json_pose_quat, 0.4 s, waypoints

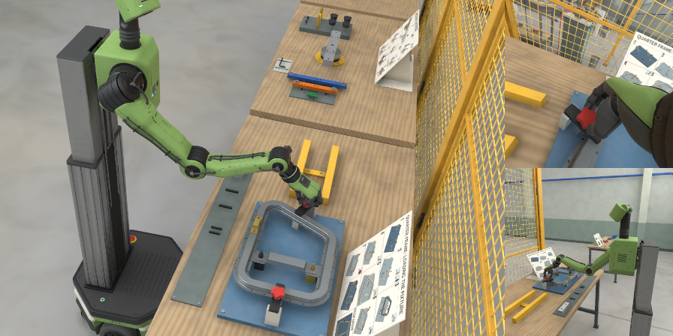R 707 -113 99, 6 22 -97, 98 -21 1, 26, tips 2 28 122, 23 68 125, 8 69 125, -10 42 56. Base. Camera 663 -1570 1403, -8 77 -63, 98 18 8
{"arm": {"position": [0.707, -0.113, 0.099], "rotation": [0.067, -0.771, -0.626, -0.091], "gripper": 0.026, "thumb": [0.002, 0.028, 0.122], "index": [0.023, 0.068, 0.125], "middle": [0.008, 0.069, 0.125], "ring": [-0.010, 0.042, 0.056]}, "base": [0.000, 0.000, 0.000]}

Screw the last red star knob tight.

{"arm": {"position": [0.705, -0.115, 0.098], "rotation": [0.121, -0.835, -0.495, -0.208], "gripper": 0.005, "thumb": [0.018, 0.057, 0.112], "index": [0.022, 0.056, 0.121], "middle": [0.005, 0.052, 0.118], "ring": [-0.010, 0.043, 0.056]}, "base": [0.000, 0.000, -0.001]}
